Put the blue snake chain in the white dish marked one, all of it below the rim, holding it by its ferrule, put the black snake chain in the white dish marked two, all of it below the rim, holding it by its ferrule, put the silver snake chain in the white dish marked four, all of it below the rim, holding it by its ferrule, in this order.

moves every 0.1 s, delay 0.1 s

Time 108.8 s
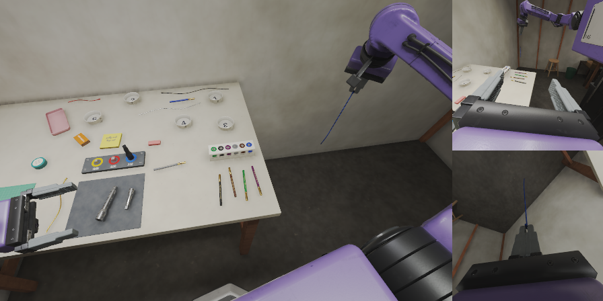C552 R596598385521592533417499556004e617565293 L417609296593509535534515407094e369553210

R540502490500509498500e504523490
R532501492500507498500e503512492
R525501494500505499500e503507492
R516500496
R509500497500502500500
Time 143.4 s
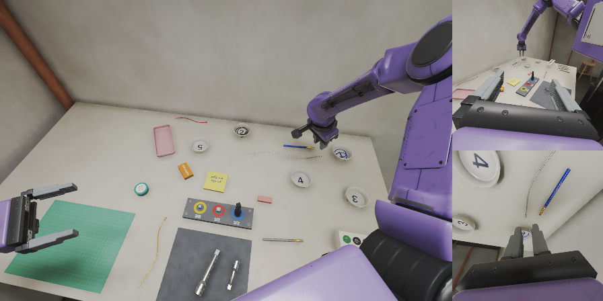C552 R587655377532593515457500590022e576537319 L417610296593508535534515407094e369554211

R510533503
R506523502
R502512501
R501505501
hold
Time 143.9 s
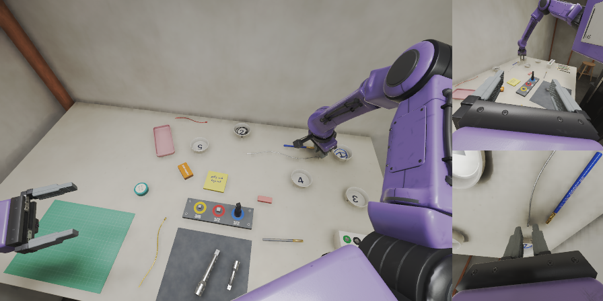C552 R591668378533594514459500591022e577547323 L417609296593509535534515407094e369554210

hold
hold
hold
hold
hold
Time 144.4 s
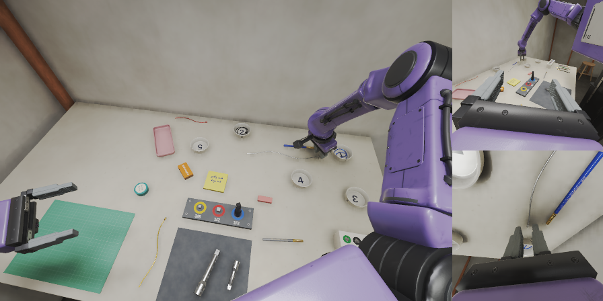C552 R592669378532593514459500591022e576548324 L417609296593508535534515407094e369554210

hold
hold
hold
hold
hold
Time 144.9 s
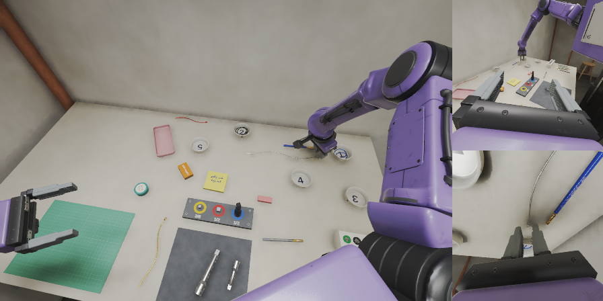C552 R592669378532593514459500591022e576548324 L417609296593508535534515407094e369554210

hold
hold
hold
hold
hold
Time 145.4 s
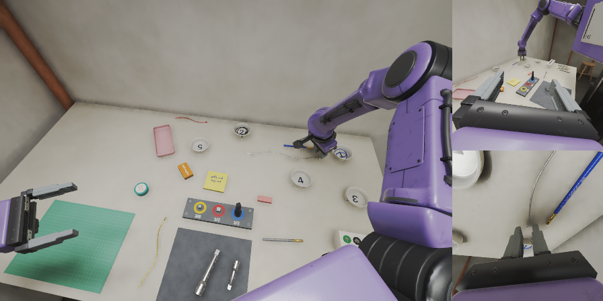C552 R592669378532593514459500591022e576548324 L417609296593508535534515407094e369554210

hold
hold
hold
R502502501
R504504502
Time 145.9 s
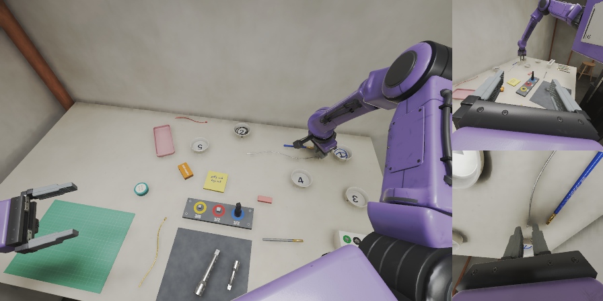C552 R592669378532593514459500591022e576548324 L417609296593508535534515407094e369554210

R506507503
R508508503
R508510503
R508509503
R507508503
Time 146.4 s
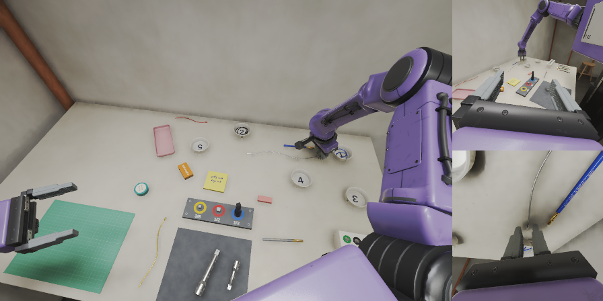C552 R594671380533593514459500591022e578551324 L417609296593508535534515407094e369554210

R506506503
hold
hold
hold
R500501500500500500478
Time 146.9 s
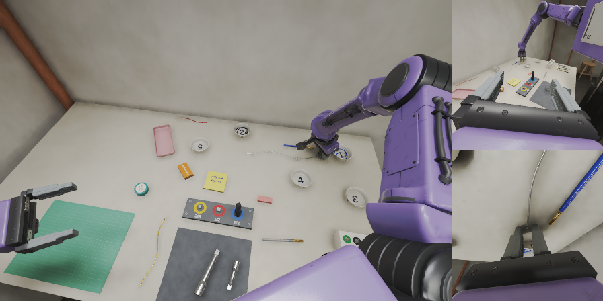C552 R596674381532593514459500591022e579554325 L417609296593508535534515407094e369554211

hold
hold
hold
hold
hold
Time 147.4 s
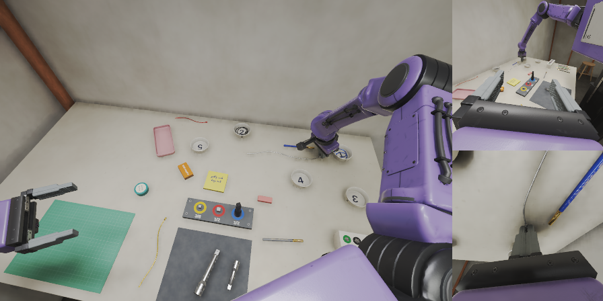C552 R596674381532593515459500591004e578554325 L417609296593508535534515407094e369554211

hold
hold
hold
hold
hold
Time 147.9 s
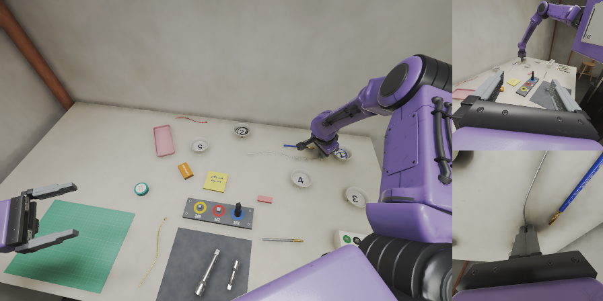C552 R596674381532593515459500591004e578554325 L417609296593508535534515407094e369554211

hold
hold
hold
hold
R500498500
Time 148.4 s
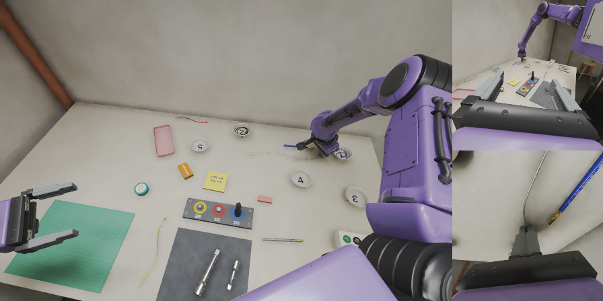C552 R596674381532593515459500591004e578554325 L417609296593508535534515407094e369554211

R500495500
R499489500500499500500
R497483500e505487494
R493476500500497500500
R491470501500497500500
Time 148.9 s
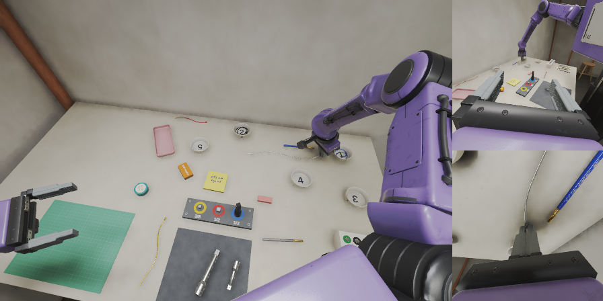C552 R596671381532593515458500591004e579551324 L417609296593508535534515407094e369554210

R488464501500495500500
R486458501500494500500
R482452501500493499500e503467482
R480447501500492499500
R477444501500491499500
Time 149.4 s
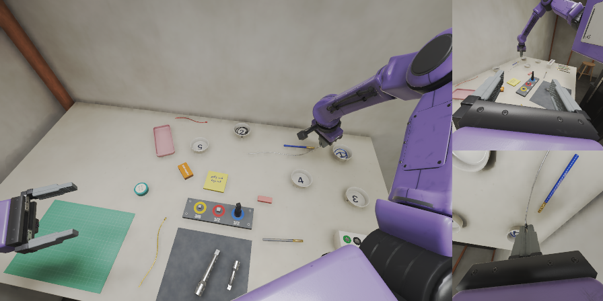C552 R591655381531593518451499587004e580539318 L417609296593508535534515407094e369554210

R476443502500491500500e503468476
R474442502500490500500e504471475
R474442502500490500500e504474475
R474442502500490499500e503477476
R474441502500490499500e502479477
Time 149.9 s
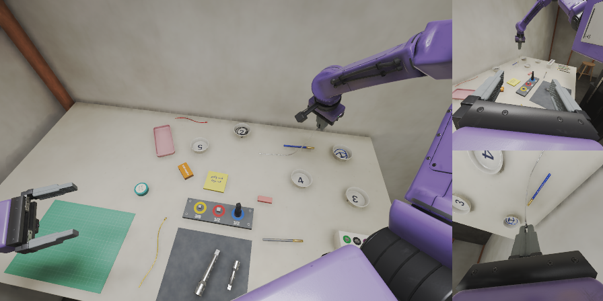C552 R580630382529593523439499580004e582525307 L417610296593508535534515407094e369554211

R473441502499490499500e501482478
R473442502499489500500e501484479
R476445499499489500500e502486479
R479449496500489500500e504487479
R486461492500491500500e506490481
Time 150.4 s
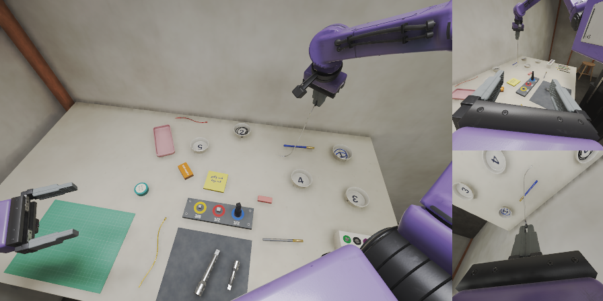C552 R569605382525593527428500569004e583517297 L417610296593508535534515407094e369554211

R491472491500492500500e503491483
R494483488498493500500e485484483
R495485488498493500500e446468478
R497484483498492500500e413461469
R499480478500491500500e399467463
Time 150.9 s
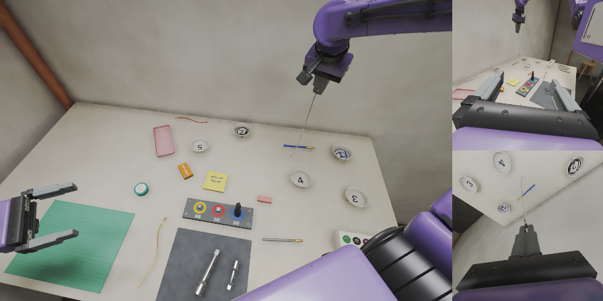C552 R564593378521593529419500559004e578510289 L417609296593509535534515407094e369554210

R503482472500490501500e408482463
R507486469500489501500e424494468
R511494469499490501500e442501475
R512500471499491501500e456503480
R511504474498493501500e469504486
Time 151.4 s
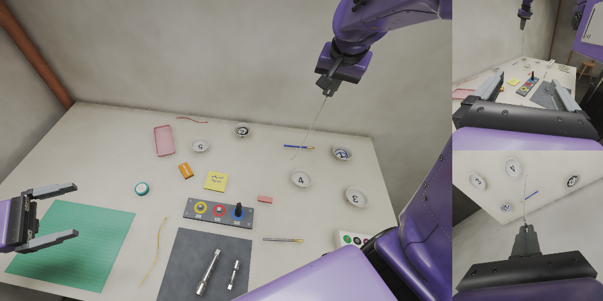C552 R566587367517593531412500547004e542501274 L417610296593508535534515407094e370554211

R508504478499494501500e478504490
R506503483499495500500e486503494
R505502488499497500500e491502496
hold
hold
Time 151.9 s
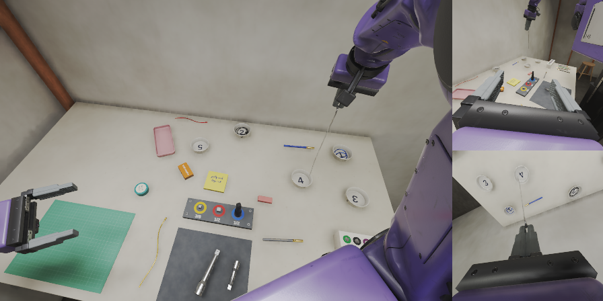C552 R570588357513594532408500539004e532503270 L417610296593508535534515407094e370554211

hold
hold
hold
hold
hold
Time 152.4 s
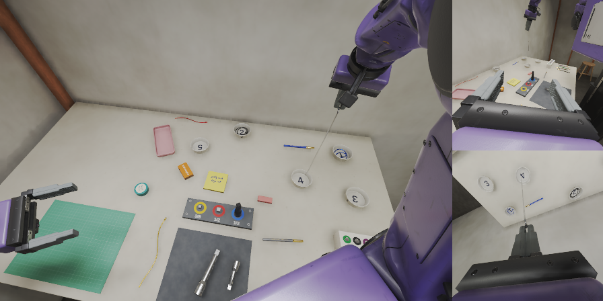C552 R570588357513594531408500539004e532503269 L417610296593508535534515407094e369554211

hold
hold
hold
hold
hold
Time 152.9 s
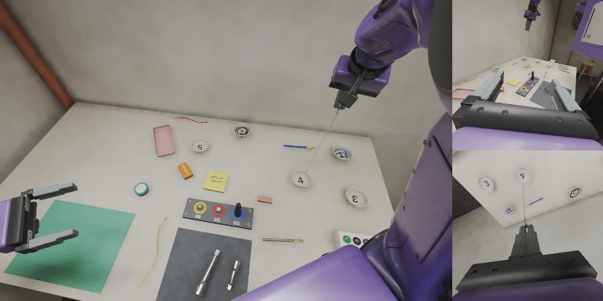C552 R570588357513594531408500539004e532503269 L417610296593508535534515407094e369554211

hold
hold
hold
hold
hold
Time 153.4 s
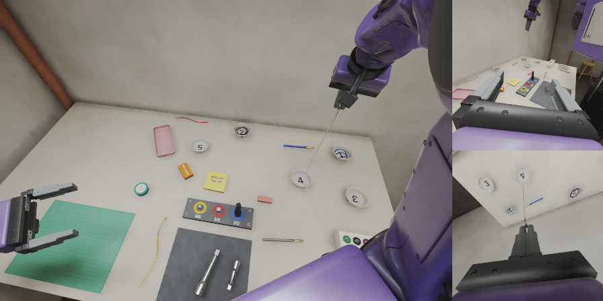C552 R570588357513594531408500539004e532503269 L417610296593508535534515407094e369554211

hold
R500507500
R500515500499500501500
R501522498
R504524498
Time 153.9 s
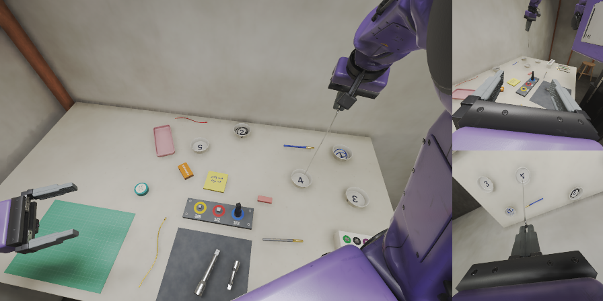C552 R570590357513594531408500539004e532503271 L417610296593508535534515407094e369554211

R507525499499500500500
R508526503499500500500
R507526508
R503526513499500501500
R496526514
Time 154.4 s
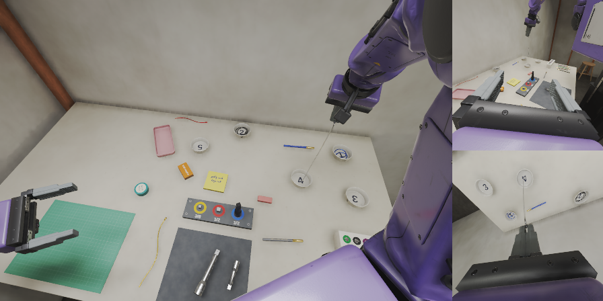C552 R572601358512595529408500539004e536504278 L417610296593508535534515407094e369554211

R489526511
R484525504
R483524497500500500500
R485524491
R488526486
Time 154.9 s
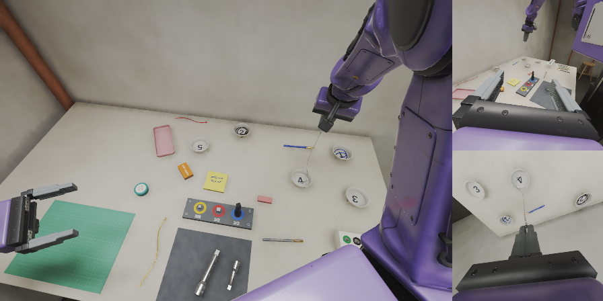C552 R568612361512595528408500539004e536506286 L417610296593508535534515407094e369554210

R494526484
R500526482
R507525484
R512526486
R516526492
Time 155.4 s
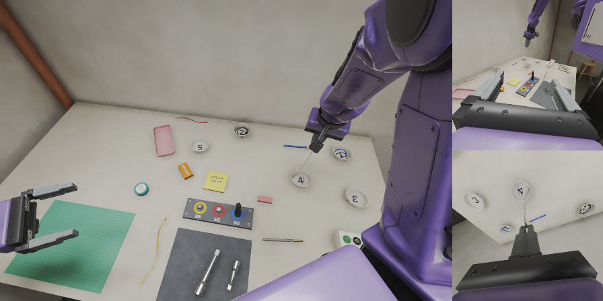C552 R566624355511595528408500539004e539507289 L417610296593508535534515407094e369554211

R518526498
R517525506
R514526511
R509526515
R503525517
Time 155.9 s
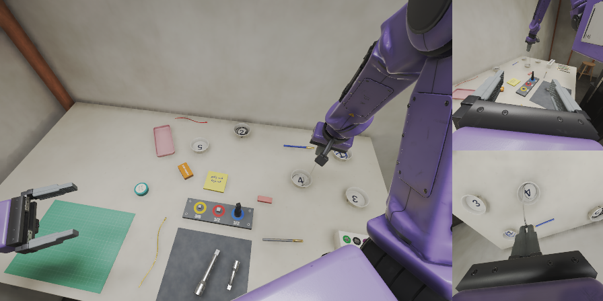C552 R573635354511595528408500539004e549511299 L417610296593509535534515407094e369554211

R496525517
R491525515
R486525510
R483525505
R482525498
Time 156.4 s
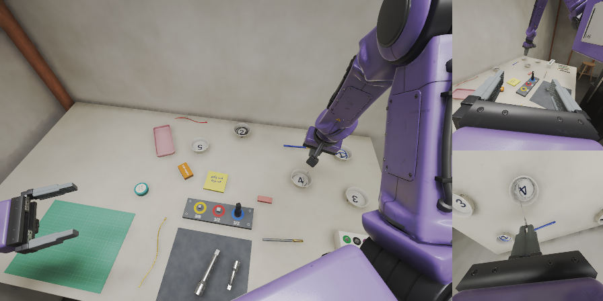C552 R571646361512595528408500539004e551519309 L417610296593509535534515407094e369554210

R484525492
R487525486
R491525483
R496526481
R501525482
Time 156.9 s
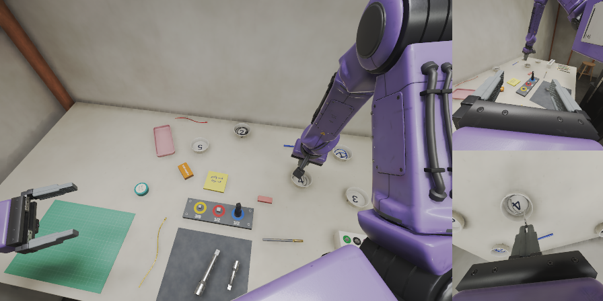C552 R565657358512595528408500539004e551526315 L417610296593508535534515407094e369554211

R506526485
R510525490e528520511
R511523495
R510519499
R507511501
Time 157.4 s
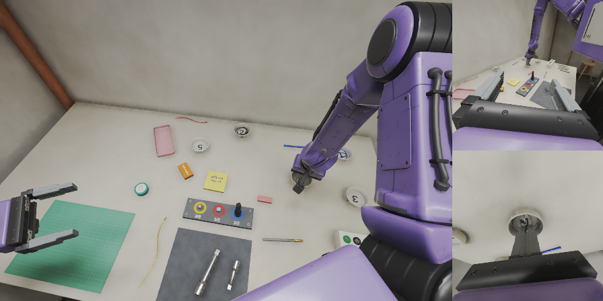C552 R567668352511595528408500539004e561534320 L417610296593508535534515407094e369554211

R503505501
hold
hold
hold
hold
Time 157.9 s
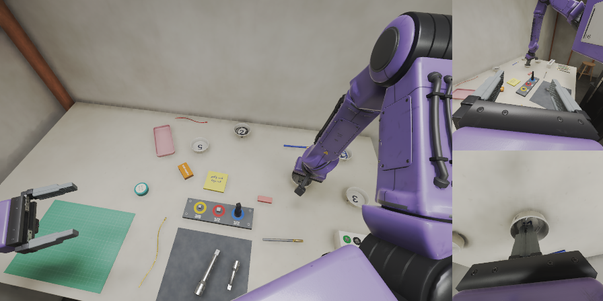C552 R569671352511595528408500539004e564536322 L417610296593508535534515407094e369554211

hold
hold
hold
hold
hold
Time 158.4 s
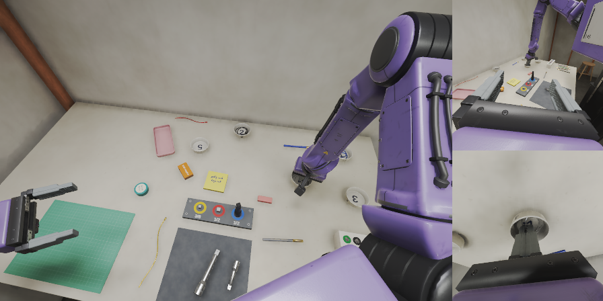C552 R569671352511595528408500539004e564536322 L417610296593508535534515407094e369554211

hold
hold
hold
hold
hold
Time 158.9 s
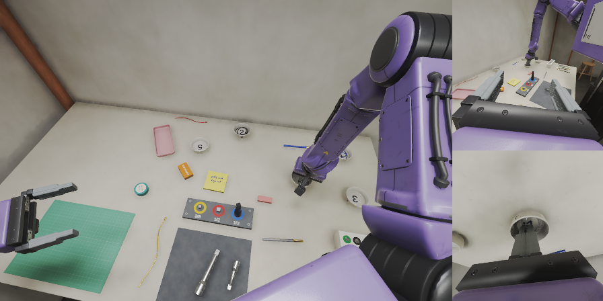C552 R569671352511595528408500539004e564536322 L417610296593508535534515407094e369554211

hold
R500500500500500500510
R500500500500500500509
hold
hold
